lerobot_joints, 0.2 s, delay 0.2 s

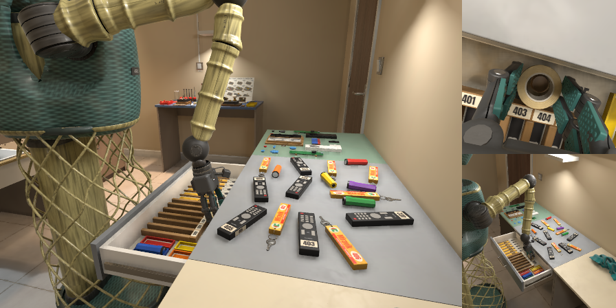R joints 107 -13 -4 126 -4 34 25, 518 -200 737, 26 -4 -96, -17 -99 -1, 54. Torso joints 761. Base. Camera 661 -1015 1214, -10 94 -31, 99 10 -1
{"j1.pos": 106.9, "j2.pos": -12.9, "j3.pos": -3.9, "j4.pos": 125.7, "j5.pos": -3.7, "j6.pos": 33.7, "j7.pos": 25.3, "grip.pos": 48, "t1.pos": 761.3, "forward.pos": 0.0, "left.pos": 0.0, "turn_left.pos": 0.0}

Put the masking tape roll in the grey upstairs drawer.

{"j1.pos": 105.8, "j2.pos": -12.5, "j3.pos": -4.1, "j4.pos": 124.8, "j5.pos": -3.7, "j6.pos": 33.8, "j7.pos": 25.3, "grip.pos": 45, "t1.pos": 761.3, "forward.pos": 0.1, "left.pos": 0.0, "turn_left.pos": 0.0}
